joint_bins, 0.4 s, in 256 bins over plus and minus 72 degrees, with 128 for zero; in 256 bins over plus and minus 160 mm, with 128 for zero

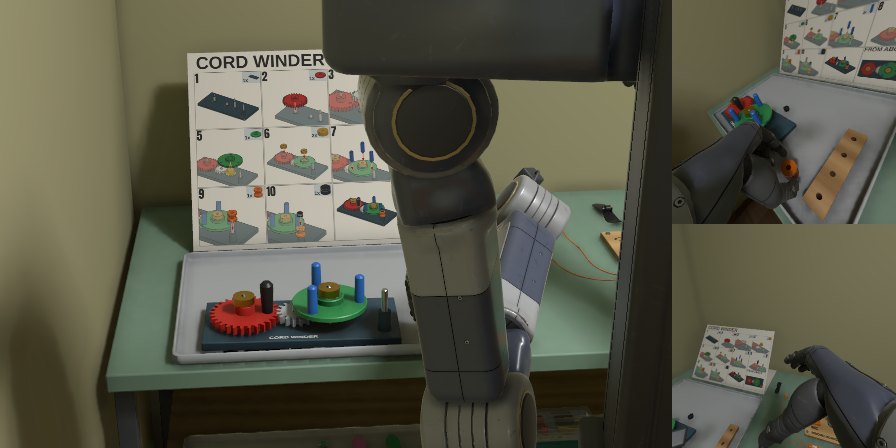R joints -4 33 -1 100 37 -73 12, 567 -13 1089, 16 68 -72, 92 15 35, 96, tips 15 -12 123, 21 106 124, 4 106 125, -13 107 122, -28 104 102. L joints -79 12 68 98 -48 -81 90, 471 207 834, 33 -6 -94, -25 -97 -2, 23, tips 15 -21 124, 15 -73 126, 6 -44 74, -10 -40 66, -22 -40 59. Torso joints 612. Base. Camera -781 150 1499, 91 14 -40, 15 -99 -1

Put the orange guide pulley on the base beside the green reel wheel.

128 128 128 128 128 128 128 255 128 128 128 128 128 128 128 128 128 128 128 128 128 128 128 127 126 128 126 129 129 131 37 128 123 128 128 133 128 128 128 128 128 128 129 128 129 128 128 128 128 128
